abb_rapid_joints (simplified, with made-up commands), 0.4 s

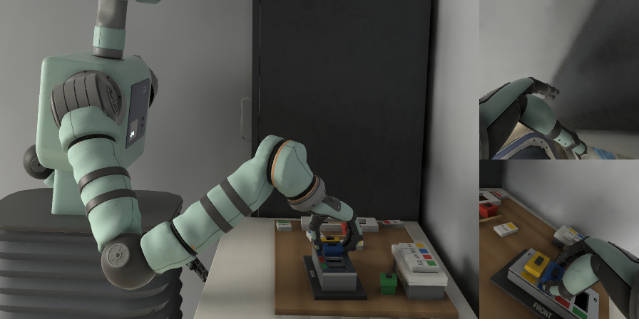R joints 24 35 11 110 84 -106 48, 502 -301 924, -1 32 -95, 99 11 2, 29, tips 13 17 104, 17 59 105, 4 59 105. L joints -50 -4 -7 118 23 -26 84, 200 216 673, 63 -58 -51, -28 -79 54, 81, tips 13 10 103, 18 -89 104, 3 -89 105. Torso joints 238. Base. Camera 417 -1433 1301, -7 98 -20, 100 7 0
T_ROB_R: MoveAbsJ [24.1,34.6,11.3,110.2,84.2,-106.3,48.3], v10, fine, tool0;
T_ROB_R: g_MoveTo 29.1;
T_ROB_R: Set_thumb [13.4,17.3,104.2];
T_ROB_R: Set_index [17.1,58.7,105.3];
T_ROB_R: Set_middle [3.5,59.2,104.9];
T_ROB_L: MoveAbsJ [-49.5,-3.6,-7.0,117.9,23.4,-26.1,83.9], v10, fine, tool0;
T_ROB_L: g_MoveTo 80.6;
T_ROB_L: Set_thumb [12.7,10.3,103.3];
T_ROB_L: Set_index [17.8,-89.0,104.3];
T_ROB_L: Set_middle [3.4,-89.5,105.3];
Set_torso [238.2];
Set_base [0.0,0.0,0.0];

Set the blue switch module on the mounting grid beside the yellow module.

T_ROB_R: MoveAbsJ [24.6,34.9,11.4,110.5,84.9,-107.2,49.2], v10, fine, tool0;
T_ROB_R: g_MoveTo 37.3;
T_ROB_R: Set_thumb [13.5,11.9,104.3];
T_ROB_R: Set_index [17.1,64.3,105.3];
T_ROB_R: Set_middle [3.5,64.4,105.0];
T_ROB_L: MoveAbsJ [-49.5,-3.6,-7.0,117.9,23.4,-26.2,84.0], v10, fine, tool0;
Set_base [-0.1,-0.1,0.0];
